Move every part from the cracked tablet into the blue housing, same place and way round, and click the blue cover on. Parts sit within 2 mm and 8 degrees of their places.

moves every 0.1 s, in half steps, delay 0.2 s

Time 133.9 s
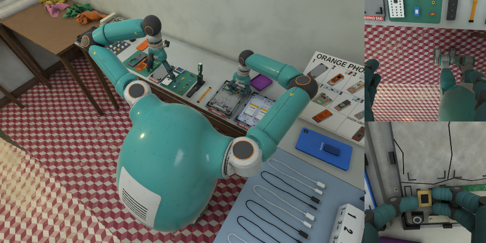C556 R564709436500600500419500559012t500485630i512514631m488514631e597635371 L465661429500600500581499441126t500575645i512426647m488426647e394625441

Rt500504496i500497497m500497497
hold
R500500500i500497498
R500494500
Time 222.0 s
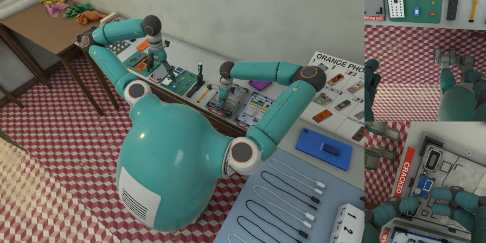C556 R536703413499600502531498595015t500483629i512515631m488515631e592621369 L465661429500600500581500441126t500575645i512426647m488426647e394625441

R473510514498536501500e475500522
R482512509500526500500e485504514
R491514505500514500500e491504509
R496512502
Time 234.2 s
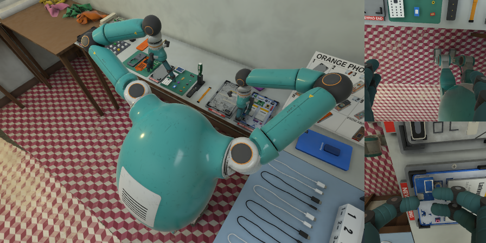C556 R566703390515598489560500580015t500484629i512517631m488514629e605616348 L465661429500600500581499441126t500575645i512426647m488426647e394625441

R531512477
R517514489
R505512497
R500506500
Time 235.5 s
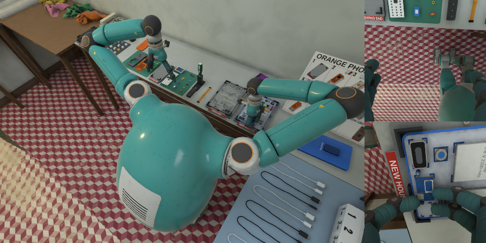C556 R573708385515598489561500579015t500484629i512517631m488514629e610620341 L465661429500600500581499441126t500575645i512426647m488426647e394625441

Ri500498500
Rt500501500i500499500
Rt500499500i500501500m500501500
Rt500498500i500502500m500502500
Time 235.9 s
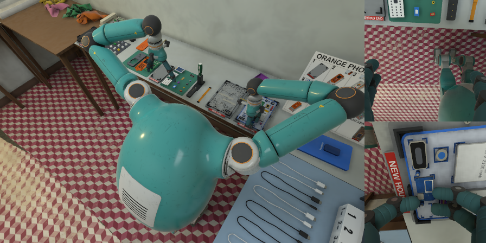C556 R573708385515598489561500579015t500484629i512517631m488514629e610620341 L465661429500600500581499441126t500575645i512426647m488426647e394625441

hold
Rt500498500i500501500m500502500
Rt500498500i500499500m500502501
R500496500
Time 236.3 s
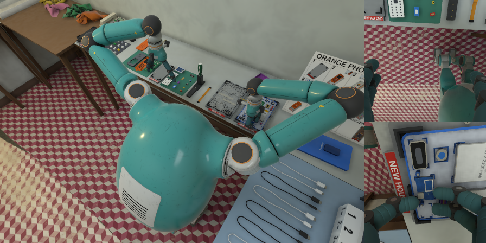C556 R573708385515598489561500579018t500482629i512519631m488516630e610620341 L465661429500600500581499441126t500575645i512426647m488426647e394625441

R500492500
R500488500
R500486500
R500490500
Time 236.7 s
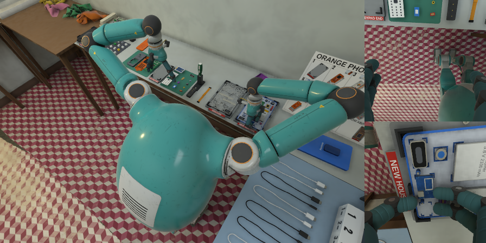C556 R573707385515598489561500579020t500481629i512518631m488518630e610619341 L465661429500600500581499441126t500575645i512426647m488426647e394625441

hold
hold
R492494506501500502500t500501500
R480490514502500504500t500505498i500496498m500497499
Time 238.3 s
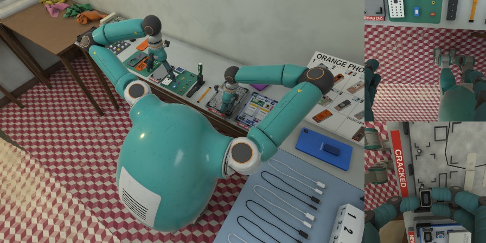C556 R543706406500600500559500581014t500484629i512515631m488515630e597620363 L465661429500600500581499441126t500575645i512426647m488426647e394625441

hold
hold
R502506499501498502500
R502510499
R502512499500498500500
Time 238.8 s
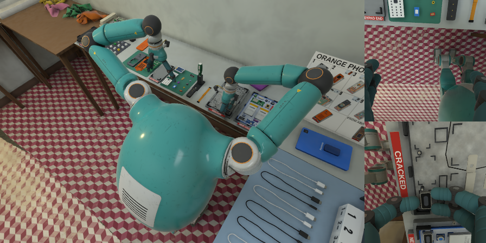C556 R543707406500600500558500581014t500484629i512515631m488515630e598620363 L465661429500600500581499441126t500575645i512426647m488426647e394625441

R500510500
R500506500
hold
hold
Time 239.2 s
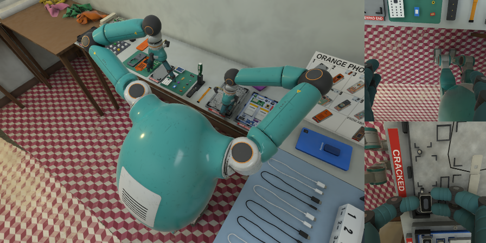C556 R543709406500600500558500582014t500484629i512515631m488515630e598622364 L465661429500600500581499441126t500575645i512426647m488426647e394625441

Rt500504500i500496500m500496500
Rt500505500i500495500m500495500
Rt500502500i500498500m500498500
Rt500501499i500500499m500499499
Rt500501498
R500496500t500503498i500499499m500497498
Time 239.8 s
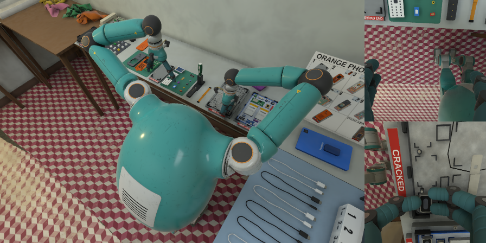C556 R543709406500600500558500582009t500486630i512512631m488514631e598621364 L465661429500600500581499441126t500575645i512426647m488426647e394625441

R500492500m500497499
R500492500t500502499
hold
hold
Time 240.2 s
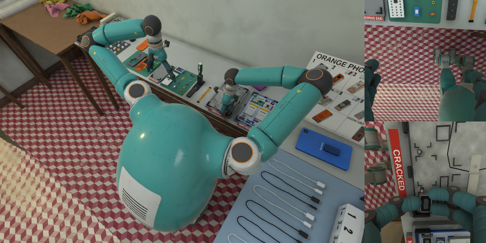C556 R543708406500600500558500582009t500487629i512511630m488514631e598621363 L465661429500600500581499441126t500575645i512426647m488426647e394625441

hold
R501492502
R502486499
R512480492
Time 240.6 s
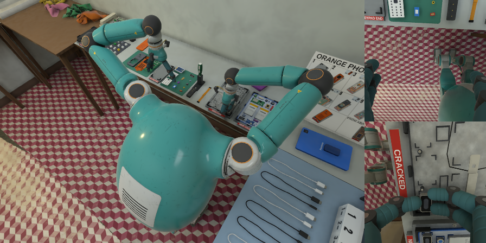C556 R543707406500600500558500582009t500487629i512511630m488514631e598621363 L465661429500600500581499441126t500575645i512426647m488426647e394625441

R526480480
R543484469500498500500e532486448
R556492460e534492440
R564498454500498500500e542500427
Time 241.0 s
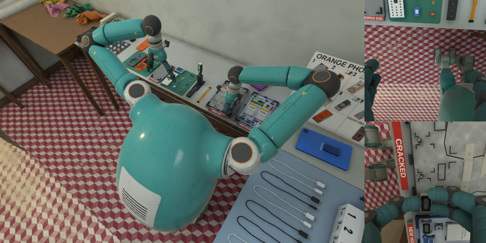C556 R549703402500600500557500582009t500487629i512511630m488514631e602618356 L465661429500600500581499441126t500575645i512426647m488426647e394625441

R569500449e541506421
R570500449499498498500e535506419
R569500449499496498500
R564502454
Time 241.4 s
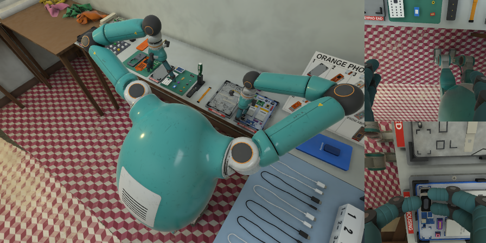C556 R563703391500600501556500583009t500487629i512511630m488514631e611619339 L465661429500600500581499441126t500575645i512426647m488426647e394625441

R557506458
R543512469
R529516478499498498500
R515514490
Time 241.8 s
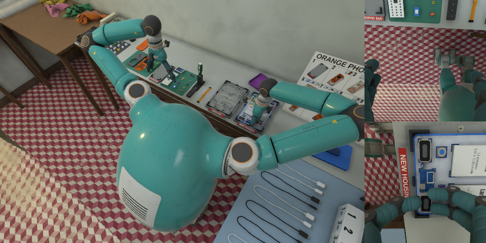C556 R576704382500600501555500583009t500487629i512511630m488514631e615622323 L465661428500600500581499441126t500575645i512426647m488426647e394625441

R504512498
hold
R500502500
hold
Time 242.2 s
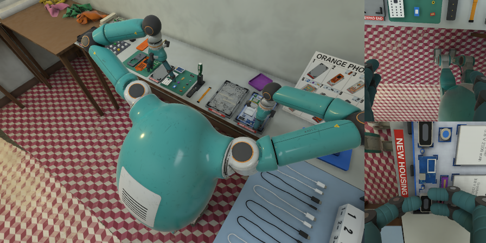C556 R577707381500600500554499584009t500487629i512511630m488514631e616623322 L465661429500600500581499441126t500575645i512426647m488426647e394625441

hold
R500506500
R500510500499500503500
R500510500
R502508499
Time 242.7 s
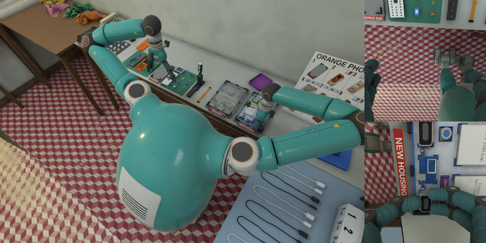C556 R577708381500600500554500584009t500487629i512511630m488514631e616624322 L465661429500600500581499441126t500575645i512426647m488426647e394625441

R500506500
Rt500501500m500496498
hold
hold
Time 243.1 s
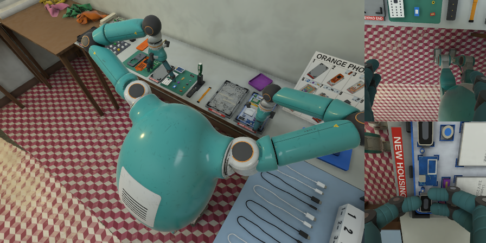C556 R578709381499600500554500584009t500486629i512511630m488514631e616625322 L465661429500600500581499441126t500575645i512426647m488426647e394625441

hold
Rt500501500m500499499
Rt500499500m500501500
Rt500498500i500502500m500502500
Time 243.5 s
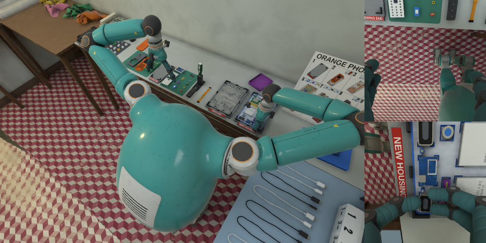C556 R578709381499600500554500584009t500486630i512511630m488513630e616625322 L465661429500600500581499441126t500575645i512426647m488426647e394625441

hold
Ri500502500
Rt500499500
Rm500502501
R499500498
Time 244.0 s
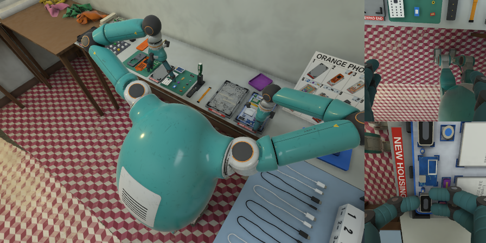C556 R577709381499600500554500584012t500484629i512513630m488514630e616625322 L465661429500600500581499441126t500575645i512426647m488426647e394625441

R499498498
R500494500
R500490500i500501500
R500488500m500499500
R500490500i500501501
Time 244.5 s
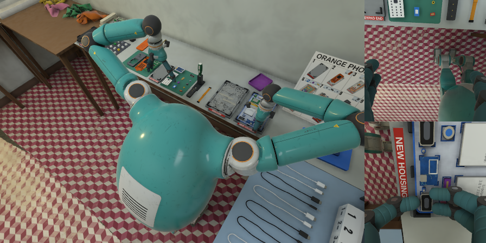C556 R577708381499600500554500584014t500484630i512513630m488516631e616624322 L465661429500600500581499441126t500575645i512426647m488426647e394625441

Ri500501501
hold
hold
R495494507t500501500i500499500m500499500e496490509
R488486517500502500500t500505497i500496498m500496498
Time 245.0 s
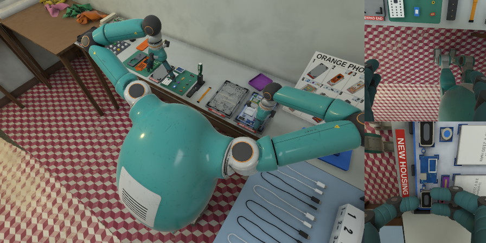C556 R577706381499600500554500584014t500484630i512514630m488515631e616624321 L465661429500600500581499441126t500575645i512426647m488426647e394625441

R479484533t500503498i500498499m500498499
R469488545500502500500t500506497i500495498m500495498
R460494558t500499502i500501501m500501501
R453498567500502500500t500498502m500501501e475490582
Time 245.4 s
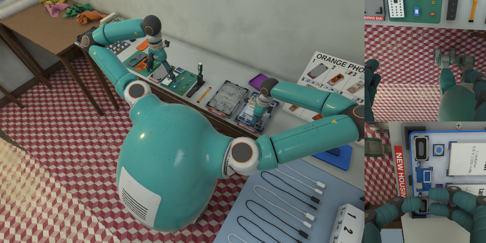C556 R573704387499600500555500583007t500488627i512512629m488512629e614621329 L465661428500600500581499441126t500575645i512426647m488426647e394625441

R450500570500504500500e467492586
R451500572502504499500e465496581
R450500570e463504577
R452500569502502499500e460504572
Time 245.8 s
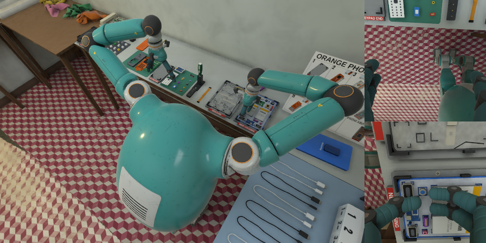C556 R563703402500600500557500582010t500486629i512513630m488513630e607620348 L465661429500600500581500441126t500575645i512426647m488426647e394625441

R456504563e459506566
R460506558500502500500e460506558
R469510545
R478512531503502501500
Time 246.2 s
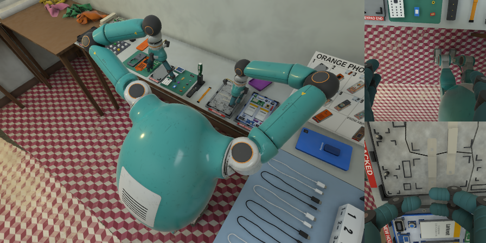C556 R553704416500600500558500581010t500486629i512513630m488513630e598621363 L465661429500600500581500441126t500575645i512426647m488426647e394625441

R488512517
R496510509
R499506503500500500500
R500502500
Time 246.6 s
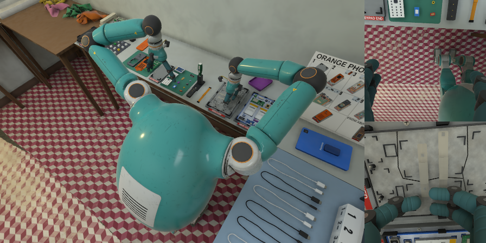C556 R550706421500600501559500581010t500486629i512513630m488513630e595623367 L465661429500600500581500441126t500575645i512426647m488426647e394625441

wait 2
R495494503
R488490508
R482492514
R477496516
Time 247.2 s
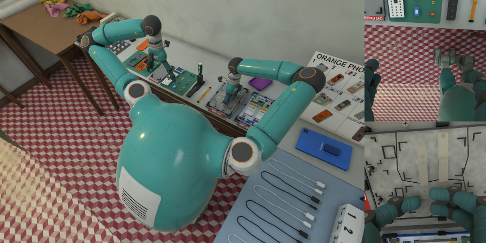C556 R549706422500600500559500581010t500486629i512513630m488513630e594623368 L465661429500600500581499441126t500575645i512426647m488426647e394625441

R476500514
R480504513
R487508509
R494510505
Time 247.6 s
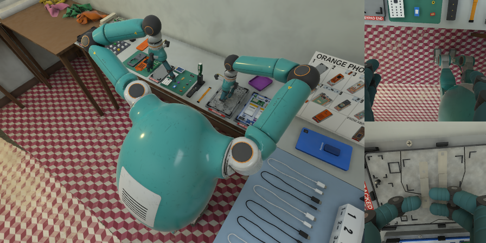C556 R544705425500600500559500581010t500486629i512513630m488513630e591624372 L465661429500600500581499441126t500575645i512426647m488426647e394625441

hold
R500502500
hold
hold
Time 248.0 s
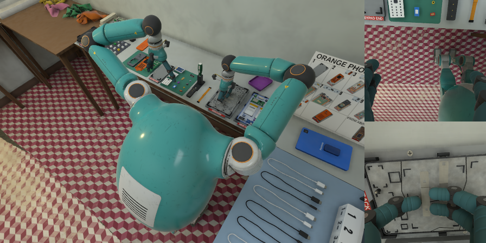C556 R543707426500600500559500581010t500486629i512513630m488513630e590625373 L465661429500600500581499441126t500575645i512426647m488426647e394625441

R501506502
R501510502
R500512500
R500510500
R500506500
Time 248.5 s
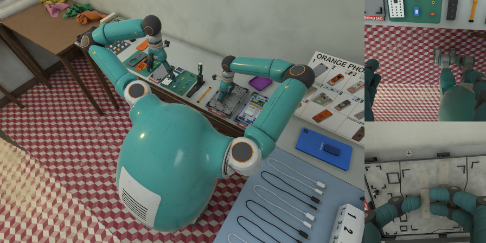C556 R543708426500600500559500581010t500486629i512513630m488513630e590626374 L465661429500600500581499441126t500575645i512426647m488426647e394625441

hold
hold
Rt500505500i500495500m500495500
hold
Rt500505500
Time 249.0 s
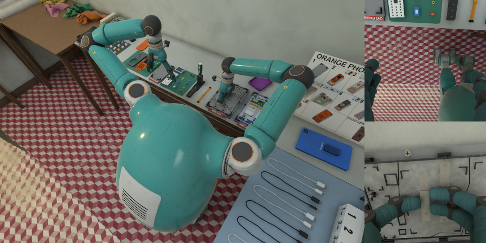C556 R543709426500600500559500581010t500486629i512513630m488513630e590626374 L465661429500600500581499441126t500575645i512426647m488426647e394625441

Rt500501499i500499499m500499499
Rt500503497i500498498m500498498
Rt500504496i500497497m500497497
R500498500t500504497i500497498m500497498
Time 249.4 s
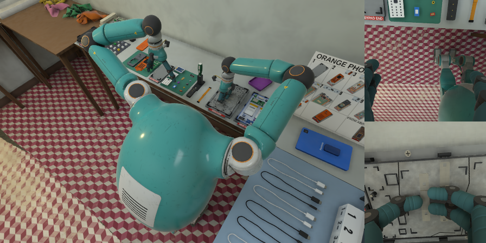C556 R543709426500600500559500581006t500488630i512511631m488511631e590626374 L465661429500600500581499441126t500575645i512426647m488426647e394625441

R500492500t500505497i500496498
R500490500
hold
hold
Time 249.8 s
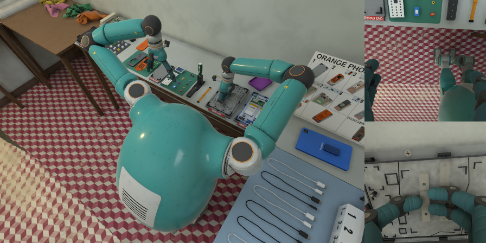C556 R543708426500600500559500581006t500488630i512511631m488511630e590625373 L465661429500600500581499441126t500575645i512426647m488426647e394625441

hold
R500494500
R503486496
R512484483e510484484
R523486466e521482471
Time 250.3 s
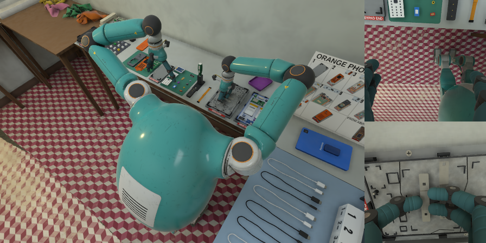C556 R543707426500600500559500581006t500488630i512511631m488511630e590625373 L465661429500600500581499441126t500575645i512426647m488426647e394625441

R533490450e537482454
R541494439500498500500e544488446
R547498429e550490434
R550502423e549492428
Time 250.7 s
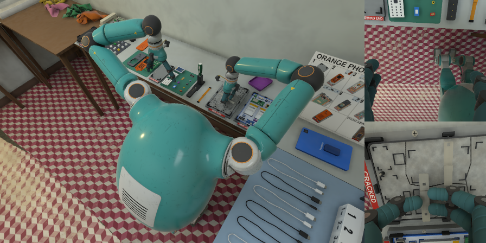C556 R548704418500600501559499581006t500488630i512511631m488511630e598621364 L465661429501600500581499441126t500575645i512426647m488426647e394625441

R550500423e546492423
R550500425e542496420
R547502429e536498421
R542502436500498500500
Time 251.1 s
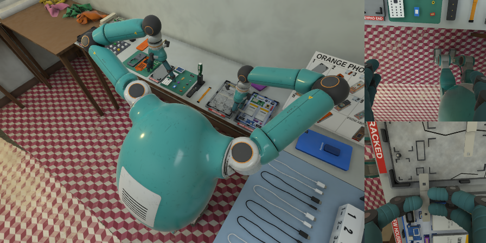C556 R559704401500600501559499581006t500488630i512511631m488511630e608620347 L465661429501600500581499441126t500575645i512426647m488426647e394625441

R532502452
R523506466
R514508479
R508506489
